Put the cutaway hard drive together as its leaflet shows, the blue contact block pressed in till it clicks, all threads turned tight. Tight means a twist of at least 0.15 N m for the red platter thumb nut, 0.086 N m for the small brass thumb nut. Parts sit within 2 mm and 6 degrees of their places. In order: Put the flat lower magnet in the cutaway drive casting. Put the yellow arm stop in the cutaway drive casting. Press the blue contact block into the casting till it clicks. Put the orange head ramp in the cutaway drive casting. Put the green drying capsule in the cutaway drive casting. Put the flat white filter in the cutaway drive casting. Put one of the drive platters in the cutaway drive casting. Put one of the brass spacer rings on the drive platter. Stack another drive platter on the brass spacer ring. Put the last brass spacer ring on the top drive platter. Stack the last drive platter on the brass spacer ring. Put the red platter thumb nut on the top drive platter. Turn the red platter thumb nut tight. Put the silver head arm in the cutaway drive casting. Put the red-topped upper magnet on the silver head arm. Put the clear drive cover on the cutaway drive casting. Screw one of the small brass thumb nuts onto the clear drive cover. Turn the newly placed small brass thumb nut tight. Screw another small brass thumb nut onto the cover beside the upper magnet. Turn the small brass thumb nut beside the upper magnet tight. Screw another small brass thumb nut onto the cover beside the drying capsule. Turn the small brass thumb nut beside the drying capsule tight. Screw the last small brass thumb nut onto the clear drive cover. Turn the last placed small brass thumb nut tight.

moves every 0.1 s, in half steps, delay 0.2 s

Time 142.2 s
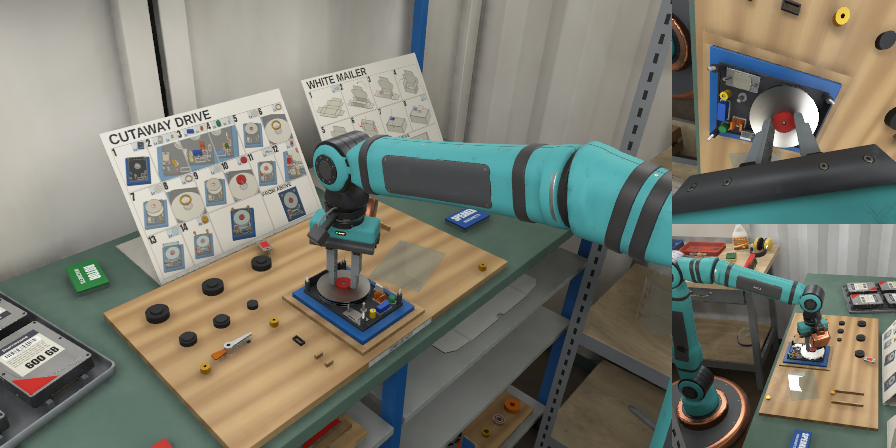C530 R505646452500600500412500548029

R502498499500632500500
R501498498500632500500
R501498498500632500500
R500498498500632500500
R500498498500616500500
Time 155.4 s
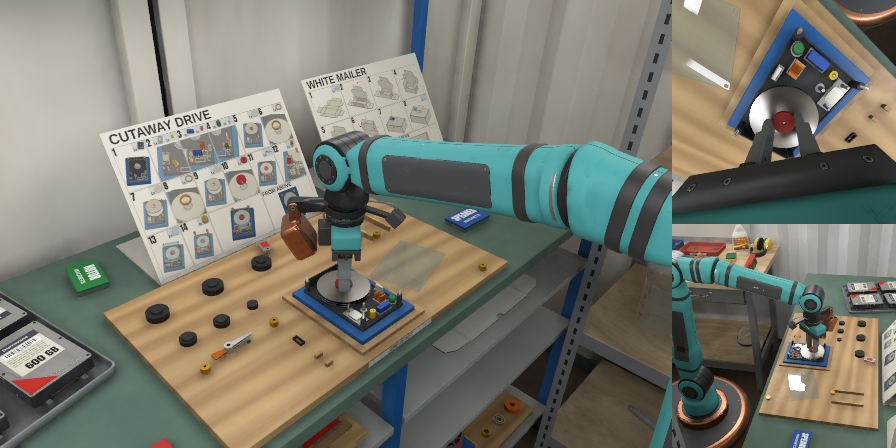C530 R505646452500600500485500401029

R501498497500632500500
R501498497500632500500
R501498499500632500500
R501498498500632500500
R501498498500632500500
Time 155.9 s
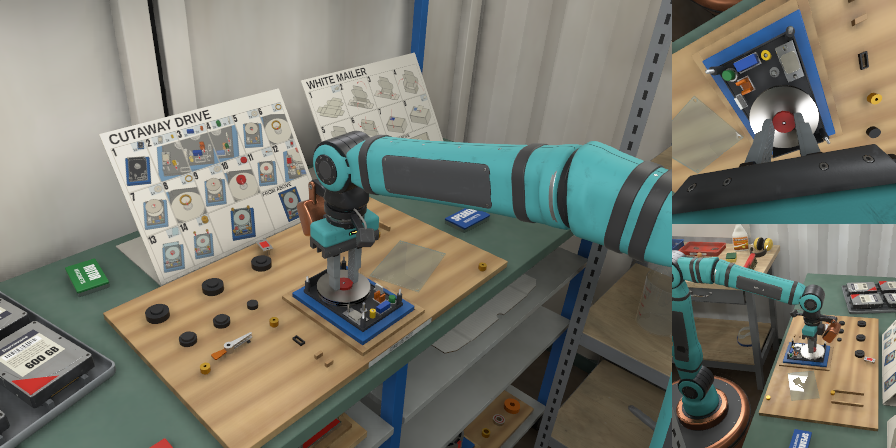C530 R505646452500600500407500462029

R500498498500632500500
R502498498500632500500
R501498498500632500500
R501498497499632498500
R502498499499632498500
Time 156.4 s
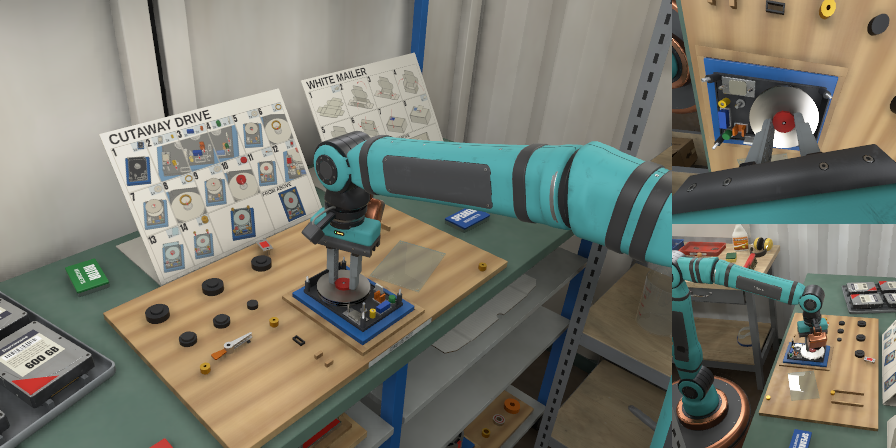C530 R505646452499600500420499560029

R501498498498632499500
R501498498500616500500
R501498498500588500500
R502498498500554500500
hold
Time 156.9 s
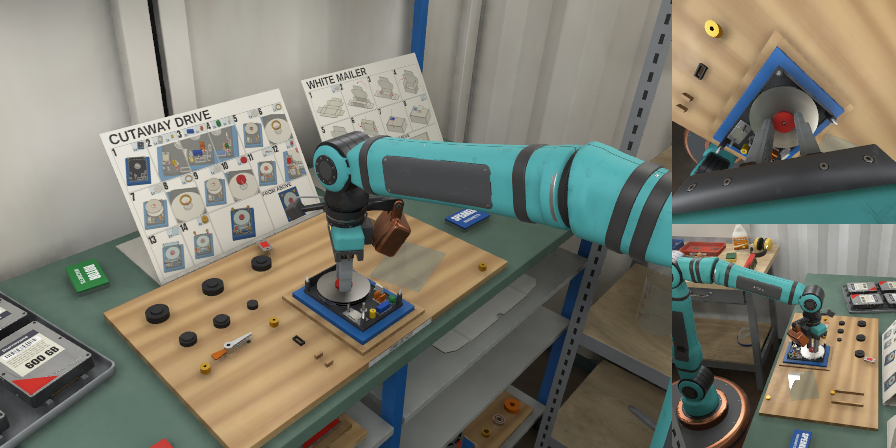C530 R505646452500600500504500600029

hold
hold
R502498498500502500510
R502498498500502500508
hold
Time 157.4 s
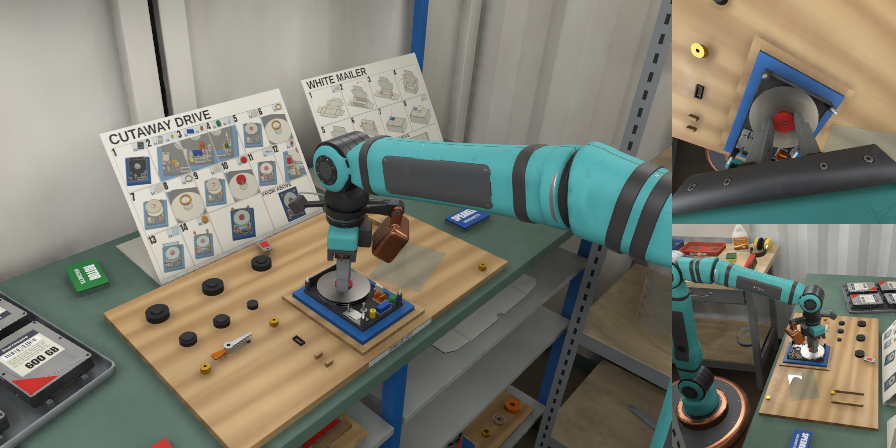C530 R505646452500600500511500599037

hold
R500498498500496500500
R500498498500484500500
R502498498500464500500
R502496498500428500500
R502496498500398500500
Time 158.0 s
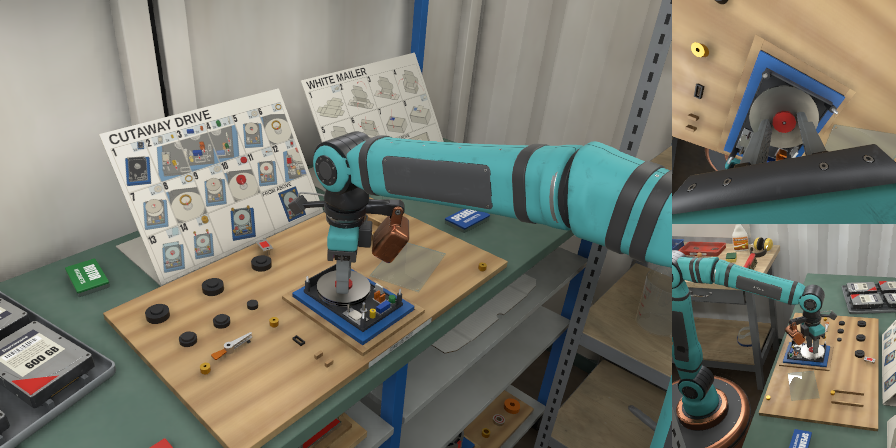C530 R505646452500600500506500600037

R500496498500394500500
R501498498500414500500
R501498498500448500500
hold
hold
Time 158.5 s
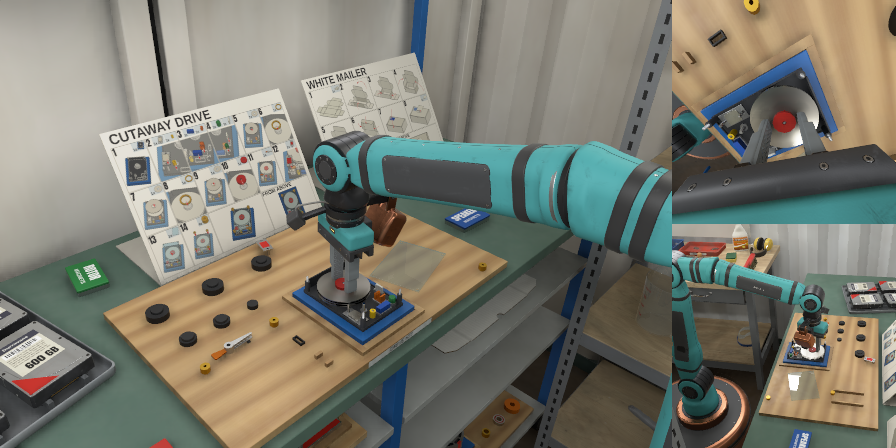C530 R505646451500600500442500581037

R501498498500500500494
hold
R501498498500500500494
hold
R501498498502508501500
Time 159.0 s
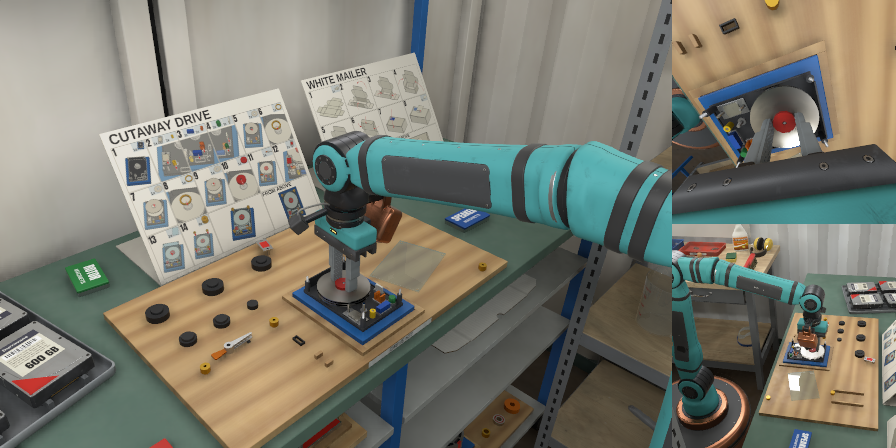C530 R505646452500600500437500578029

R501498498500546500500
R501498498500588500494
R501498498500608500500
R501498498500600500500
R502498499500564500500
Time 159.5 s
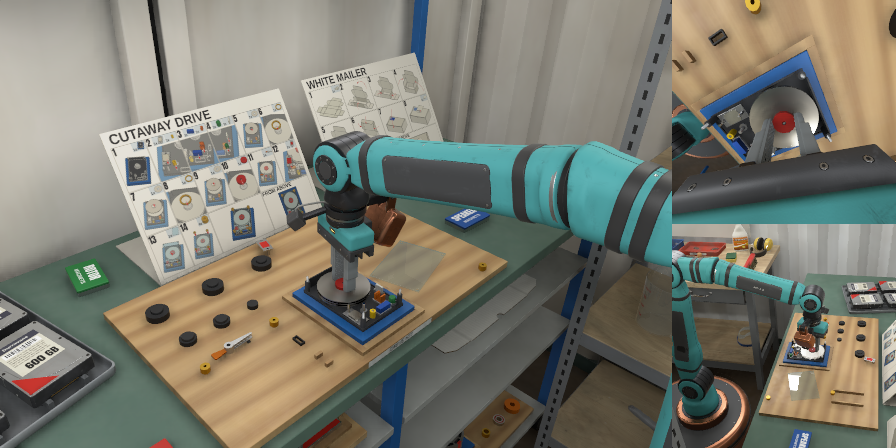C530 R505646452500600500466500594029

hold
R502498498500508500500
hold
hold
R502498498500502500510
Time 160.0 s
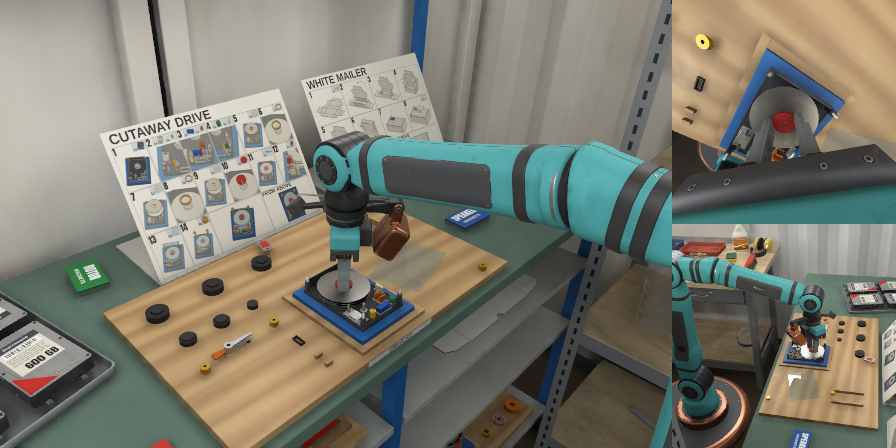C530 R505646452500600500502500600029

R502498498500502500508
hold
R500496498500500500500
R500496498500496500500
R500498498500484500500
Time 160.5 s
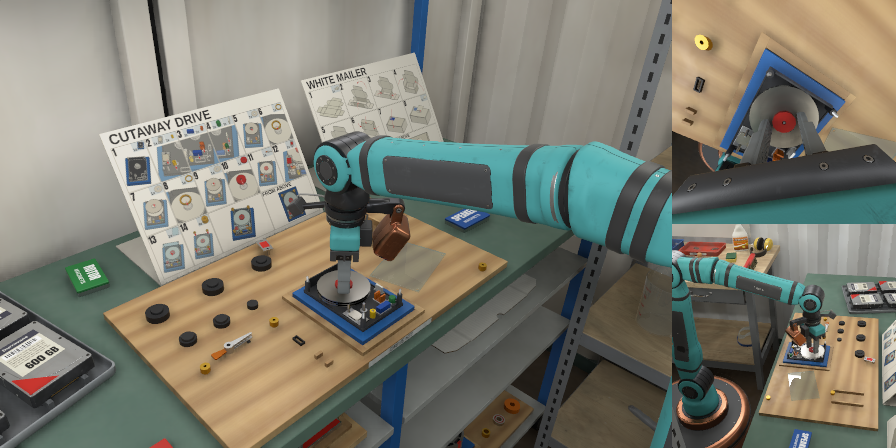C530 R505646452500600500503500600037

R502498498500464500500
R502498498500428500500
R502498498500398500500
R500498500500396500500
R500498500500414500500
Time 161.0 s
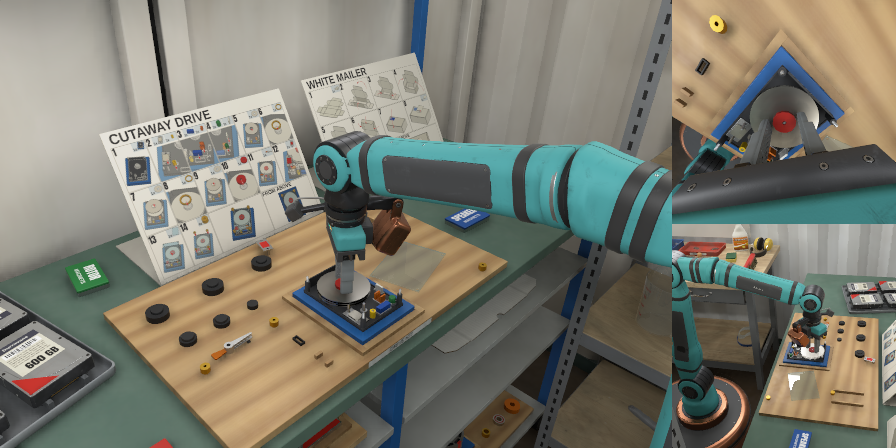C530 R505646451500600500465500594037

R501496498500448500500
R502496497502476501500
hold
R501498499500500500494
hold
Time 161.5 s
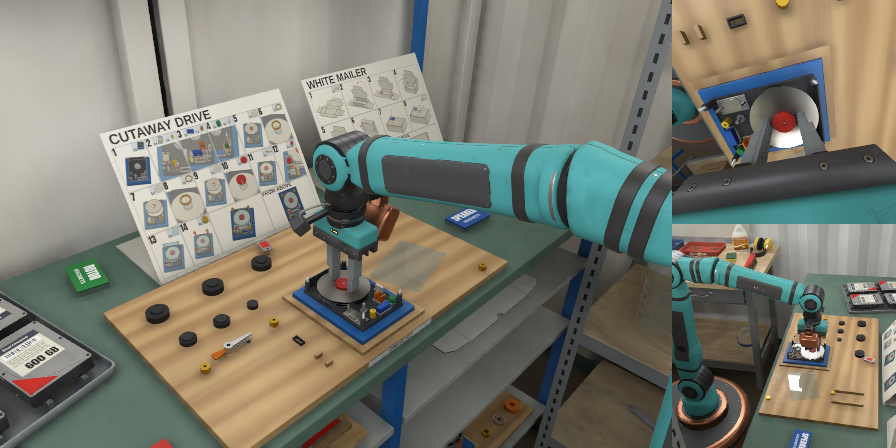C530 R505646451500600500431500572037

R500498500500500500494
R501498499
R501498499501508501500
R501498499500546500500
R501498499500588500494
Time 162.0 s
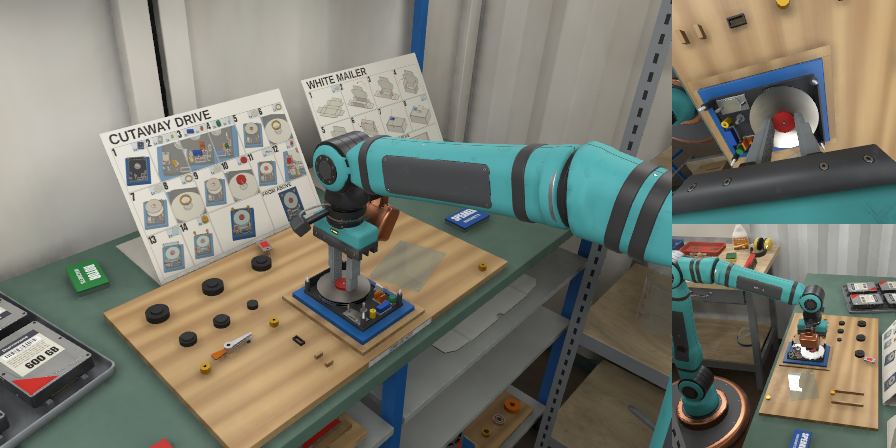C530 R505646452500600500431500573029

R501498498500608500500
R501498498500600500500
R501498498500566500494
hold
R502498498500510500494
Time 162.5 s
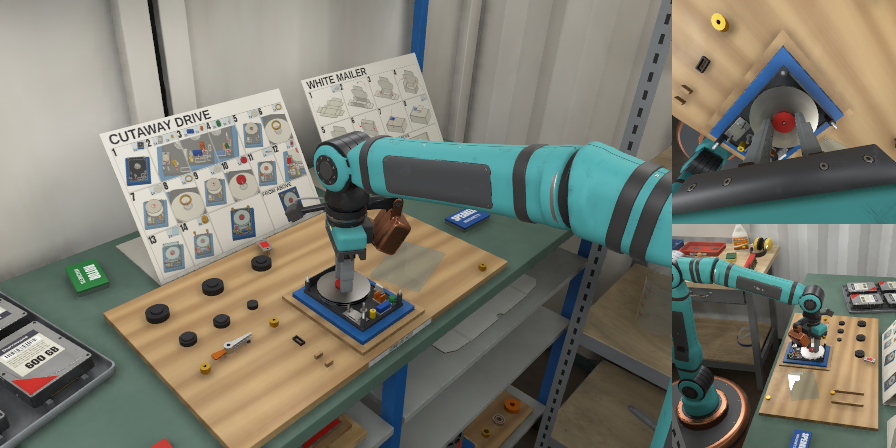C530 R505646452500600500490500599031

hold
hold
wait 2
R502498498500500498510
R502498498500500498507
hold
